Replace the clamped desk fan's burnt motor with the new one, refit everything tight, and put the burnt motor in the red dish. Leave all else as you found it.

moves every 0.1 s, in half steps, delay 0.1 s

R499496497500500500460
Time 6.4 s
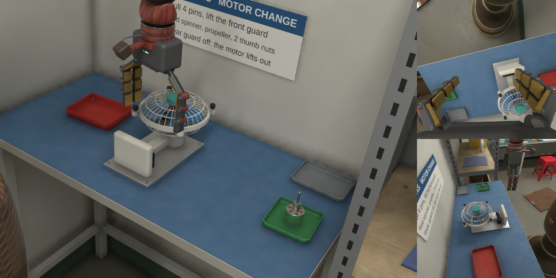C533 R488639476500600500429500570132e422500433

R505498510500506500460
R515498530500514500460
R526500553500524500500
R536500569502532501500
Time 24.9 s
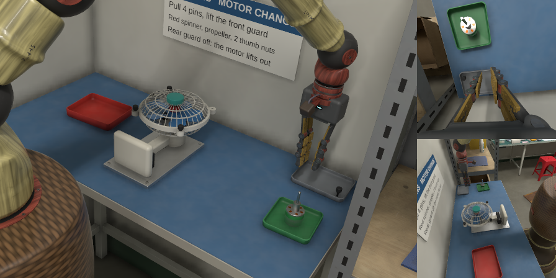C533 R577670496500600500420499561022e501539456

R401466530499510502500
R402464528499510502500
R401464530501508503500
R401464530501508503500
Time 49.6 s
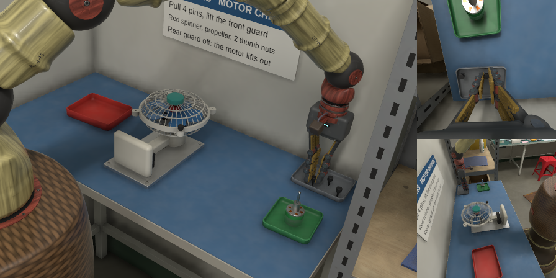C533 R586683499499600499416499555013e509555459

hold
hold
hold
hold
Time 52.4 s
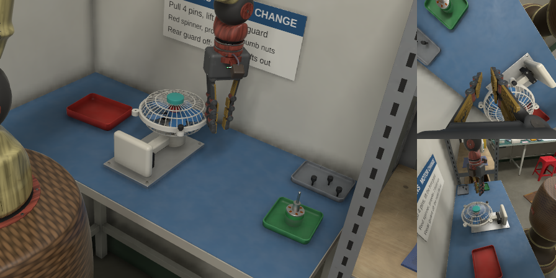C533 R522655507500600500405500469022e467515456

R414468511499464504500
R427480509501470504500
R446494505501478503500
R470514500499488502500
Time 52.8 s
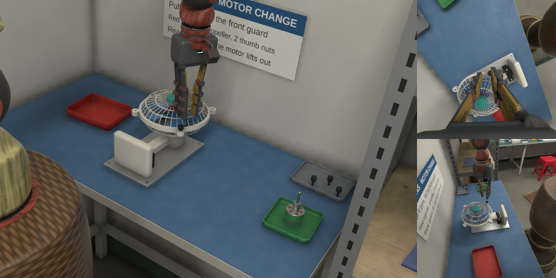C533 R504651509499600499415499447022e456509453

R492526499
R501520498
hold
hold
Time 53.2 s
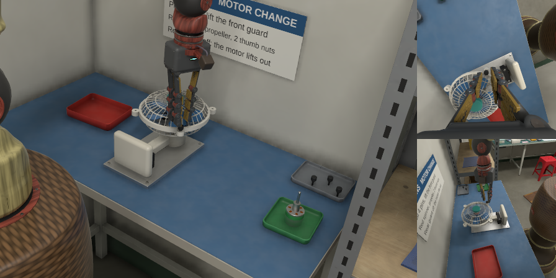C533 R502655510498600498417498444022e456510455

hold
hold
hold
R503498497
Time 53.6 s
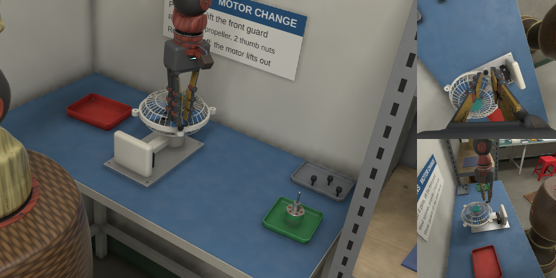C533 R502655510498600499417498444022e456510455

hold
R501498496
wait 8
R499496496
hold
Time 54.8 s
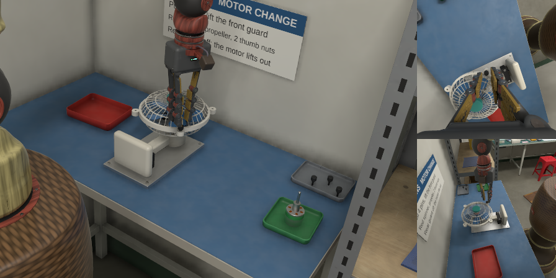C533 R502655509498600499417498444022e456510455

hold
hold
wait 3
R501508498
R501520498
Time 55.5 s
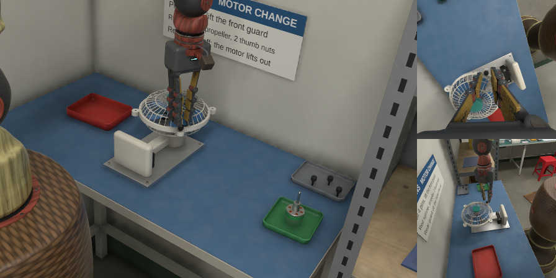C533 R502655509498600499417498444022e456510455

R501524498
R501518498
R499508496
hold
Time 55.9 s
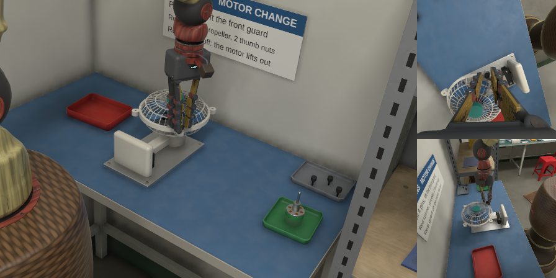C533 R502660510498600499417498444022e458513457

hold
R499498497502500501478
R501498498
hold
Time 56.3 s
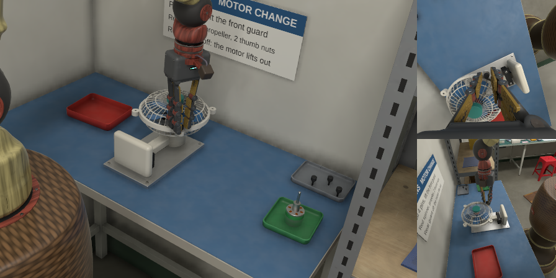C533 R502660509498600499417498444022e458513457

hold
hold
hold
hold
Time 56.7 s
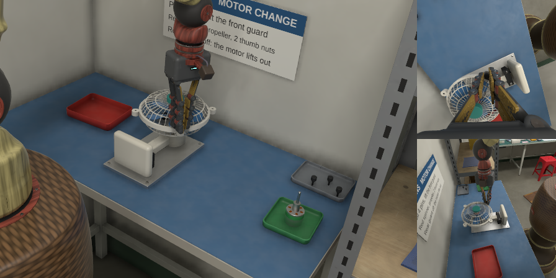C533 R502660509498600499417498444012e458513457

hold
R499494497
R499482497
R501468498
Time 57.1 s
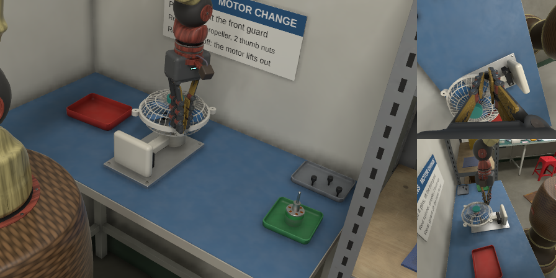C533 R502660509498600499417498444011e458513457

R505452498500502500500
R514450496500506500500
R541474497500518500500
R570498499500530500500
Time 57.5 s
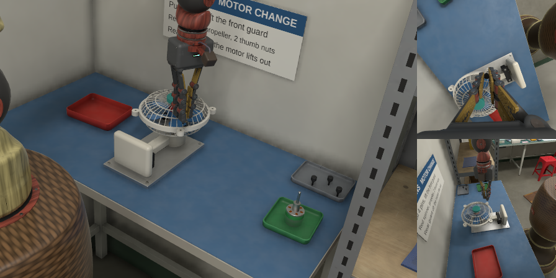C533 R504652509499600499415498447011e456510454

R587516498500534500500
R590524497500536500500
R588526496501538498500
R586528496501538498500
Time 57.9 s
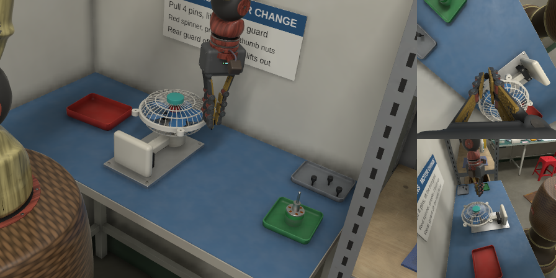C533 R523656509497600500404497471011e466515457

R586528496499538497500
R588530496499538497500
R587528498501538498500
R588530496501536498500
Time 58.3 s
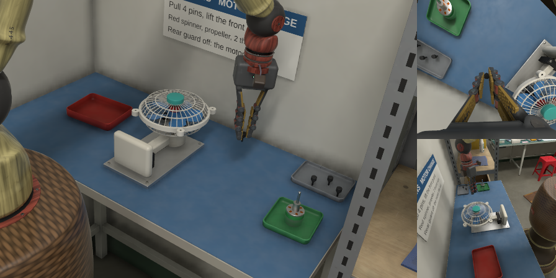C533 R543663509497600500400497499011e479524460

R588530496501536496500
R587528498501538496500
R585528497501538498500
R585528499501538498500
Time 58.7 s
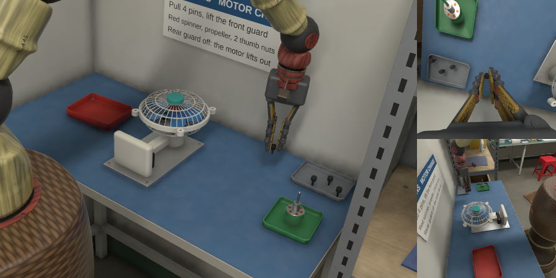C533 R562670509497600501404497527011e492536462

R585528499501536498500
R580528500501534498500
R556532498501524498500
R530532500499514497500
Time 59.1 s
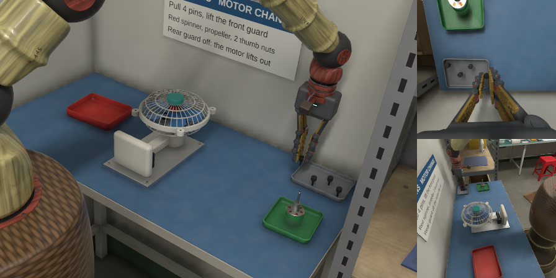C533 R580677508497600501414497551011e504550463

R509518499
R499500502501502496500
R496494501
R496496499500500500500
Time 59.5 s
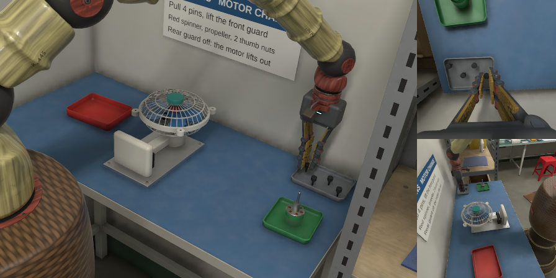C533 R583681509499600501416498555011e506554463

hold
hold
hold
hold
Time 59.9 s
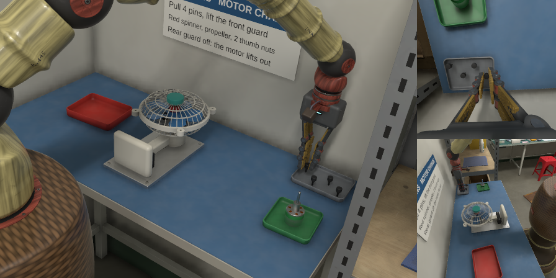C533 R583681509498600501416498555011e507555463

R494494500
R493494502
hold
hold
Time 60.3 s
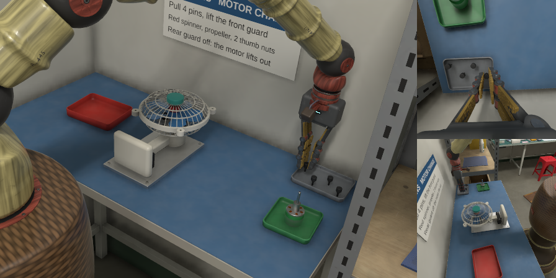C533 R582680509498600501416498555011e506554463

hold
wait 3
R496502499
R496508499
R496512499
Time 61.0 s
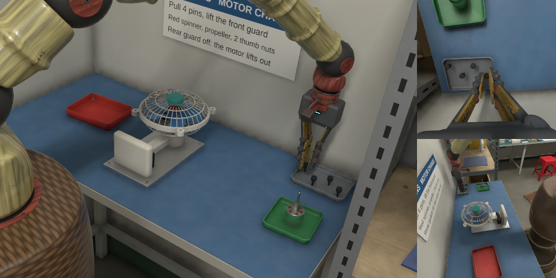C533 R582681509498600501416498555011e506554463

R498508499501500498500
R498504499
hold
hold
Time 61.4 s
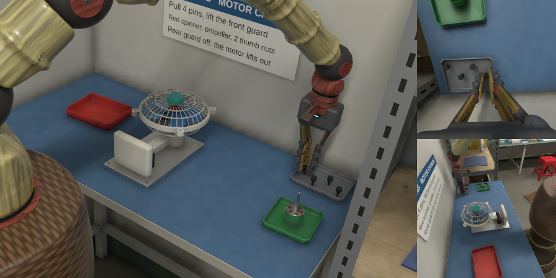C533 R582683509499600501416498555011e507556464

hold
R496498499
R496496499
hold
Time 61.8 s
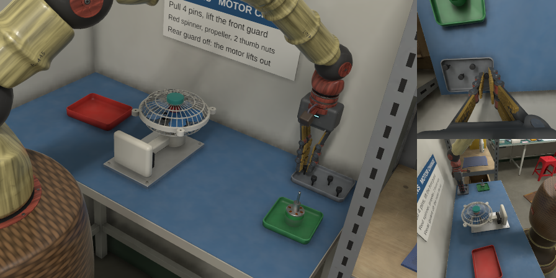C533 R582683509499600501416498555011e507556464

hold
hold
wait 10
R498496499500500500511
hold
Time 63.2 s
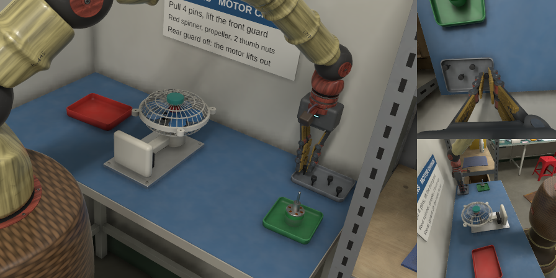C533 R582683509499600501416498555011e507555464

hold
hold
hold
hold
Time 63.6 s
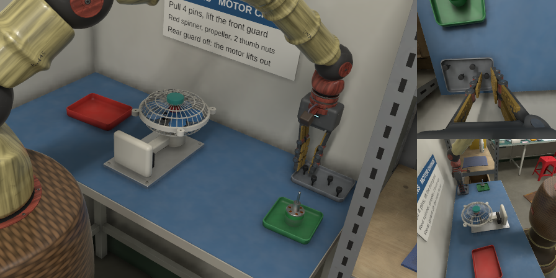C533 R582683509499600501416498555022e507556464

hold
hold
hold
hold
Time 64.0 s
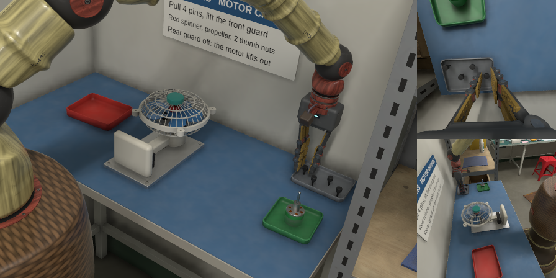C533 R582683509499600501416498555022e507555464

hold
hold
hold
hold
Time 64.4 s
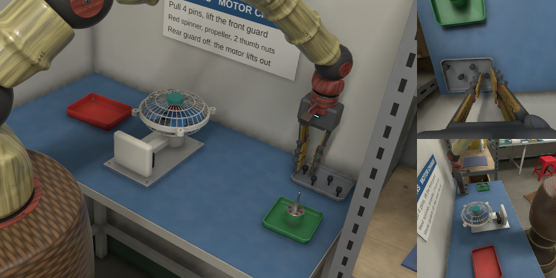C533 R582683509499600501416498555022e507555464

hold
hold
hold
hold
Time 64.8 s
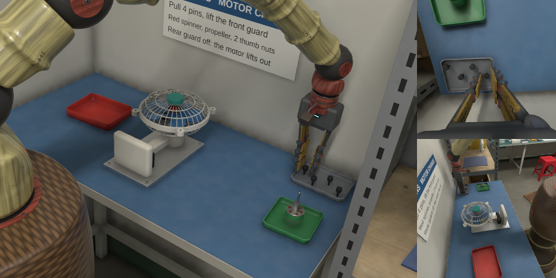C533 R582683509499600501416498555022e507555464

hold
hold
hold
R494476500
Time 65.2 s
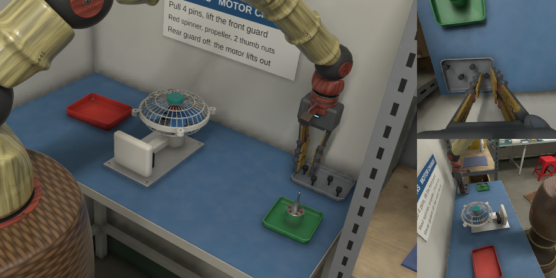C533 R582683509499600501416498555022e507555464

R487454502500500500534
R463442510
R433448517
R413452525498500499500
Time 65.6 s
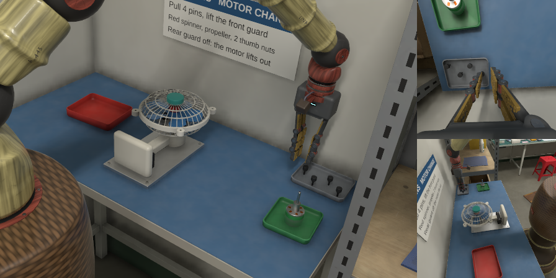C533 R577675510499600501416498555024e503549463

R406450527
R404452528
R404450527
R403452524
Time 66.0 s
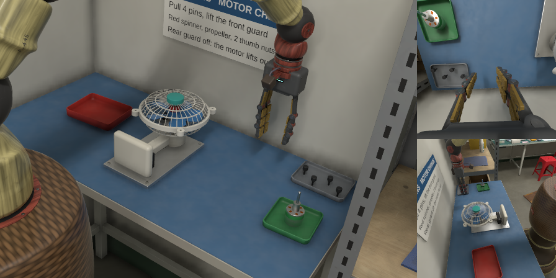C533 R557665516500600501416500555056e490535464

R404450527
R404450527
R404452527499500502500
R404454527
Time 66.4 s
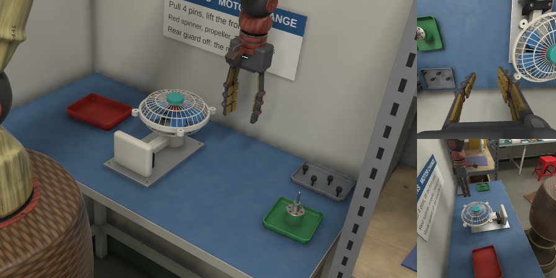C533 R536655522500600501416500555056e476524464

R402458526
R400468527499500502500
R398478527
R400484527
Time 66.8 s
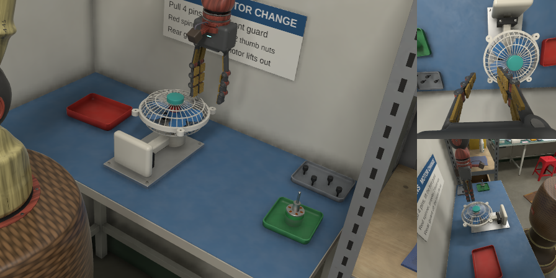C533 R515647528500600500416500555056e463516463

R409488524
R435500518
R463510511
R484510503
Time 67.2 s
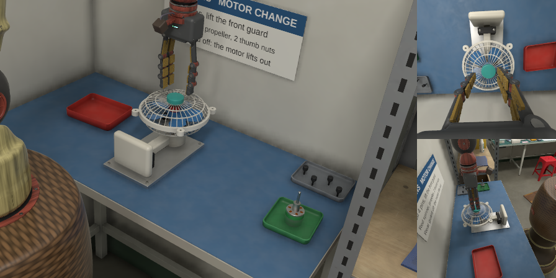C533 R497647533500600500416500555056e453512464

R496502499500500500500
hold
hold
hold
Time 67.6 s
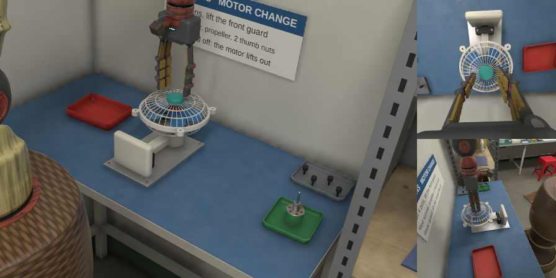C533 R497648534500600500416500555056e453513464

hold
R503498497
hold
hold
R501496496
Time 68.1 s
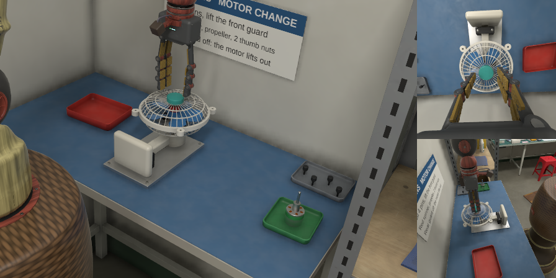C533 R497648534500600500416500555056e453513464

hold
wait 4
R501510498
R501520498
R501524496
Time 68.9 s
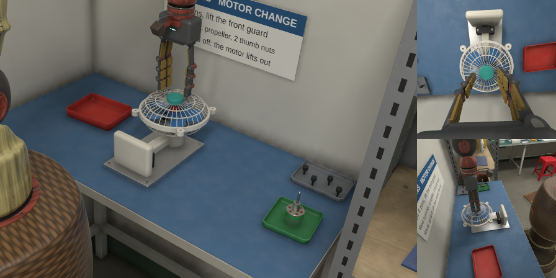C533 R497649534500600500416500555056e453513465

R501518496
R499508496
hold
R499496497
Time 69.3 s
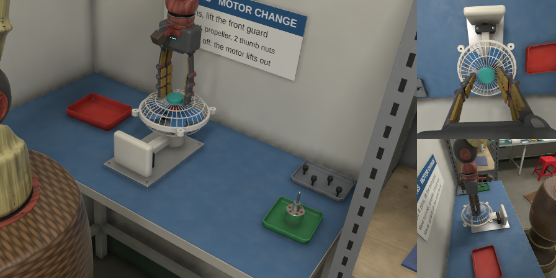C533 R497654533500600500416500555056e455515467

R499496497502500501460
R501498498500500500460
R501496496500500500460
hold
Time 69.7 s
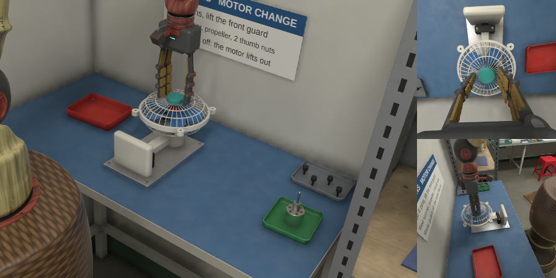C533 R497654533500600500416500555056e455515467

R499496497
R499498497500500500460
R499498497500500500460
R501496498500500500460
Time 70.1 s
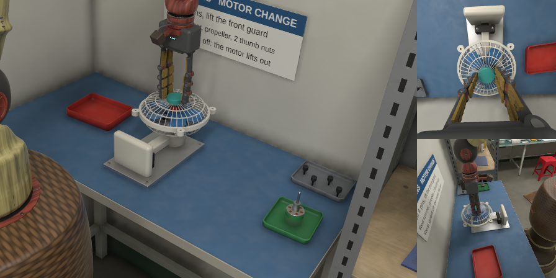C533 R497654534500600500416500555042e455515467

R501496498500500500490
R501496496500500500490
R499496496500500500490
hold
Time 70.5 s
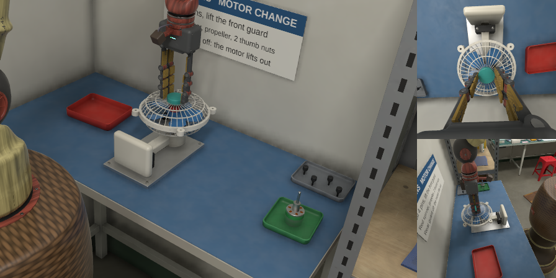C533 R497654534500600500416500555041e455515467

R499488497
R501472498
R505456485
R512448460
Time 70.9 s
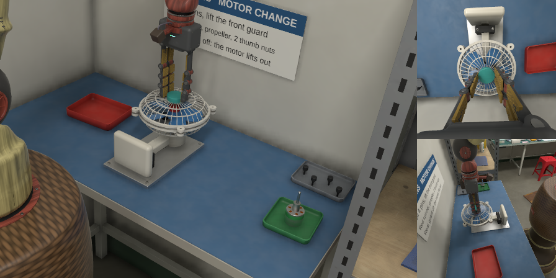C533 R497651534500600500416500555041e454514466

R520458429
R527476403
R530492392
R533500391
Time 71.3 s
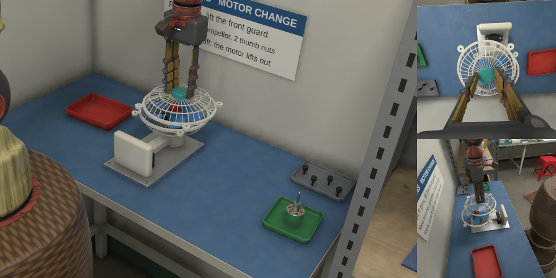C533 R501644520500600501416500555041e452508455

R532506393
R530510392
R530516392
R531522390
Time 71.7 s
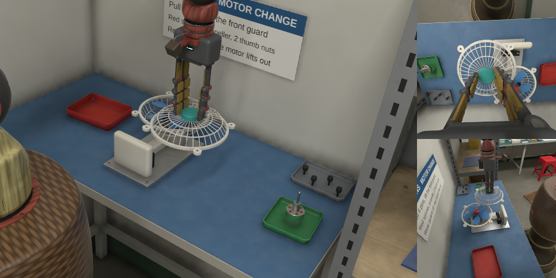C533 R508645497500600501416499555041e452505444

R528534404
R521552425
R512570451
R505582480
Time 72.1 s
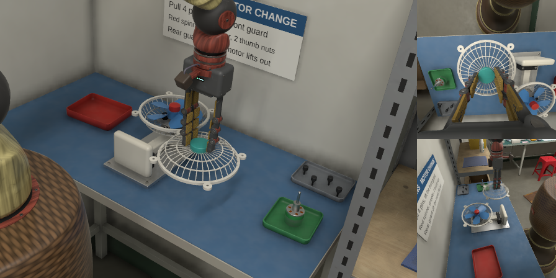C533 R514653477500600501416499555041e457506438

R499588496
R497588501
R496574499
R496550499
